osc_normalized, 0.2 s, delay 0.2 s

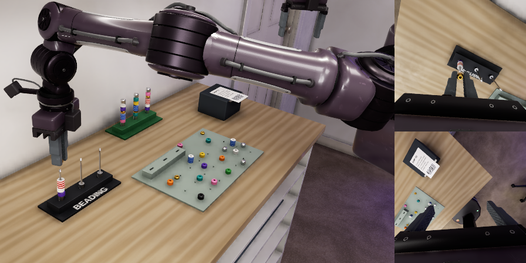R 555 -229 1209, 0 0 -100, -43 -90 0, 110. L 529 548 1015, 0 0 -100, 64 -76 0, 13. Base. Camera -205 831 1509, 65 -59 -47, -62 -77 11

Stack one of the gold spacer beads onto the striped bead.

[0.000, 0.000, 0.000, 0.000, 0.000, 0.000, -1.00, 0.000, 0.000, -0.091, 0.000, 0.000, 0.000, 1.00, 0.000, 0.000, 0.000]
